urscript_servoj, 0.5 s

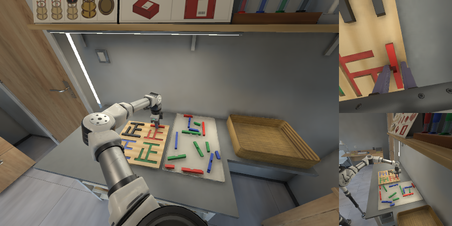R joints -49 100 107 78 76 76 -109, 833 120 31, 0 -1 -100, 99 -12 0, 24. Torso joints 615. Base. Head 3 38. Camera 256 4 599, 79 4 -62, 5 -100 0
servoj([-0.8482, 1.7530, 1.8600, 1.3562, 1.3213, 1.3272, -1.8994])
rq_move(198)
set_torso([0.615])
set_base([0.000, 0.000, 0.0000])
set_head([0.0519, 0.6636])

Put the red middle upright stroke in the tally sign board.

servoj([-0.8563, 1.7729, 1.8451, 1.3712, 1.3088, 1.3427, -1.8881])
rq_move(199)
set_base([0.000, 0.000, 0.0001])
